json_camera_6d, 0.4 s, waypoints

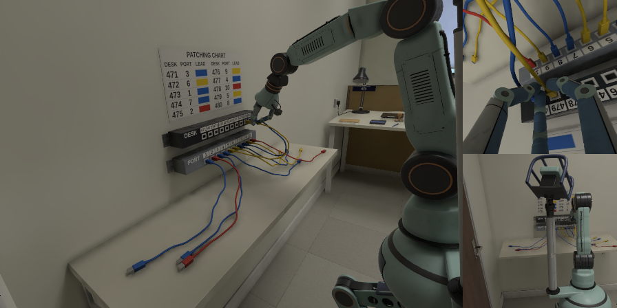R 104 -137 964, -31 67 67, -94 -34 -8, 8, tips 0 -8 146, 18 9 146, -7 5 147. Base. Camera 413, -6 -94 -33
{"arm": {"position": [0.104, -0.137, 0.964], "rotation": [-0.176, 0.655, -0.735, -0.936, -0.343, -0.082], "gripper": 0.008, "thumb": [0.000, -0.008, 0.146], "index": [0.018, 0.009, 0.146], "middle": [-0.007, 0.005, 0.147]}, "base": [0.000, 0.000, 0.000]}

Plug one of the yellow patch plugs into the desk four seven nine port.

{"arm": {"position": [0.102, -0.122, 0.965], "rotation": [-0.227, 0.543, -0.808, -0.906, -0.422, -0.029], "gripper": 0.010, "thumb": [0.000, -0.007, 0.146], "index": [0.019, 0.011, 0.146], "middle": [-0.006, 0.003, 0.146]}, "base": [0.000, 0.000, 0.000]}
